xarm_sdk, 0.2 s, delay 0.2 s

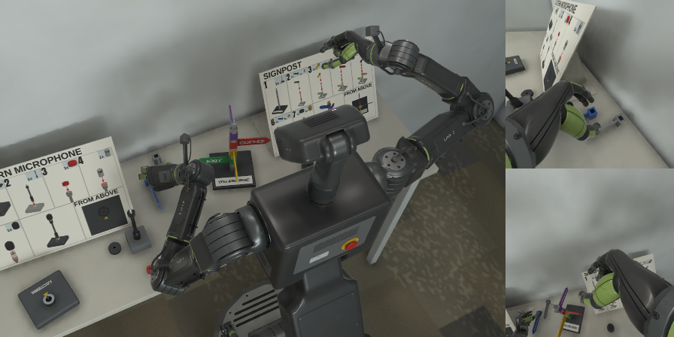R 382 -222 498, 33 70 -64, 90 -43 0, 26, tips 15 18 124, 15 76 126, 6 43 74, -10 40 66, -21 39 60. L 493 244 99, 64 -11 -76, -17 -99 0, 44, tips 15 -18 124, 24 -77 125, 6 -77 125, -10 -40 65, -22 -39 60. Base. Camera -491 480 1590, 48 -28 -83, -44 -90 5
right.set_servo_cartesian([381.6, -222.2, 498.4, -179.9, -50.4, 64.6])
right.set_gripper_position(232)
right.move_thumb(15.1, 18.0, 124.3)
right.move_index(15.0, 75.5, 125.7)
right.move_middle(5.9, 43.1, 74.1)
right.move_ring(-9.7, 40.0, 65.8)
right.move_little(-21.4, 39.3, 59.6)
left.set_servo_cartesian([493.3, 244.4, 99.3, 180.0, -40.5, -9.6])
left.set_gripper_position(391)
left.move_thumb(14.9, -17.7, 124.2)
left.move_index(23.8, -76.8, 125.3)
left.move_middle(6.1, -76.9, 125.1)
left.move_ring(-9.9, -40.0, 65.3)
left.move_little(-21.5, -39.2, 59.8)
base.move(0.0, 0.0, 0.0)

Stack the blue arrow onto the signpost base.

right.set_servo_cartesian([381.9, -222.5, 498.2, -179.9, -50.3, 64.7])
right.set_gripper_position(231)
right.move_thumb(15.2, 17.7, 124.3)
right.move_index(14.9, 75.9, 125.7)
right.move_middle(5.8, 43.3, 74.1)
right.move_ring(-9.7, 39.9, 65.8)
right.move_little(-21.2, 39.4, 59.7)
left.set_servo_cartesian([500.0, 263.3, 83.9, 179.8, -35.1, 1.8])
left.set_gripper_position(395)
left.move_thumb(14.8, -16.7, 124.3)
left.move_index(24.0, -77.1, 125.4)
left.move_middle(6.2, -76.3, 124.7)
left.move_ring(-9.9, -40.2, 65.9)
left.move_little(-21.3, -39.4, 60.1)
base.move(0.0, 0.1, 0.0)
